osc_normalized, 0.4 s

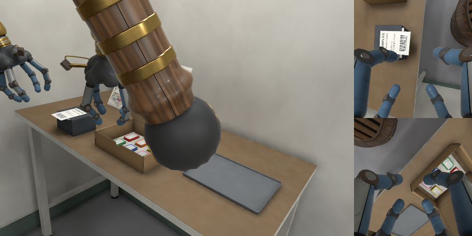R 466 -141 1012, 12 3 -99, 94 -34 11, 64, tips 0 -42 179, 41 0 179, 0 42 179, -41 0 179. L 578 285 967, 19 -39 -90, -87 -49 3, 103, tips 0 67 179, 56 0 179, 0 -55 179, -56 0 179. Base. Camera -150 -555 1319, 87 30 -38, 36 -93 9

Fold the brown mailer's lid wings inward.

[0.068, -0.402, 0.123, -0.034, 0.109, 0.205, 0.34, 0.000, 0.000, 0.000, 0.000, 0.000, 0.000, 0.000, 0.000, 0.000, 0.000, 0.000, 0.000, 0.184, -0.289, 0.005, -0.107, -0.167, -0.483, 0.27, 0.000, -0.101, 0.000, -0.056, 0.000, 0.001, 0.000, 0.056, 0.001, 0.056, 0.000, 0.001, 0.000, 0.000, 0.000]
